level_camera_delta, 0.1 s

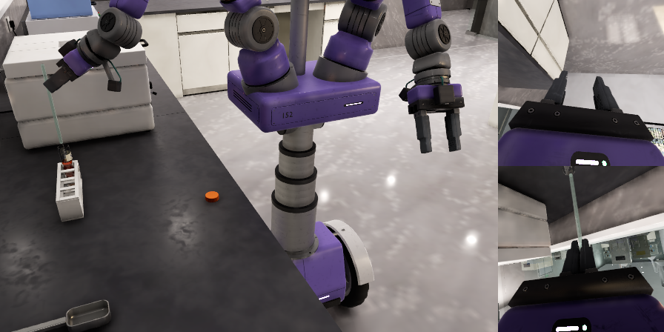R -459 308 946, -82 57 9, -11 0 -99, 6. L 387 384 763, 7 82 -57, 99 -1 10, 50. Camera 588, 0 49 87, 100 1 0

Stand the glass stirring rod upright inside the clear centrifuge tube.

R500502500500500500498
